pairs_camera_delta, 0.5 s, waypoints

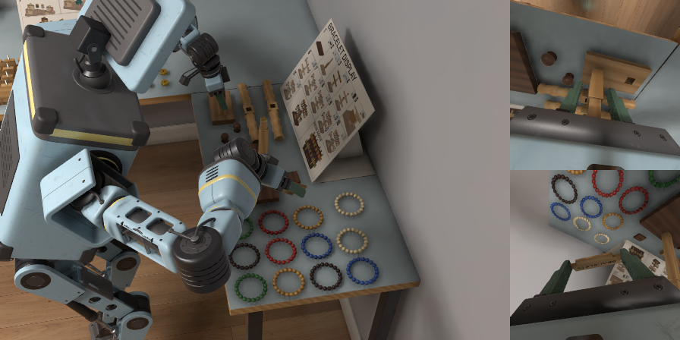R 73 42 1651, 57 34 75, -72 -22 65, 89. L -100 -215 2100, 24 63 74, -15 -73 67, 46. Base. Camera 1481, 1 -67 -74

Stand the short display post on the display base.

R: position x=+0 y=+1 z=+0 grip=-9 | L: position x=+0 y=+1 z=+1 grip=-36
